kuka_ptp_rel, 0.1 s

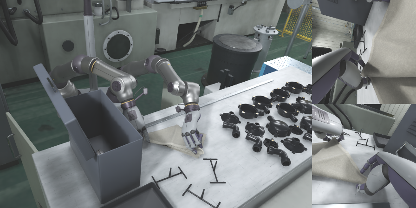R joints -39 60 49 -34 47 60, 657 164 16, -1 33 -94, 100 -5 -3, 17, tips 18 21 137, 24 73 138, 6 36 99, -11 31 88. L joints 1 47 44 -4 33 -70, 782 359 30, 52 38 -76, -67 74 -9, 7, tips 17 -30 137, 24 -71 138, 6 -36 98, -11 -31 88. Camera 1432 -78 764, -77 28 -57, 29 95 8

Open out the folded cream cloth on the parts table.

R: GRIP(0.3)
R: SET_thumb({thumb_x 0.1, thumb_y 1.9, thumb_z 0.2})
R: SET_index({index_x -0.1, index_y -2.4, index_z 0.0})
L: GRIP(1.3)
L: SET_index({index_x -0.1, index_y 1.1, index_z 0.0})
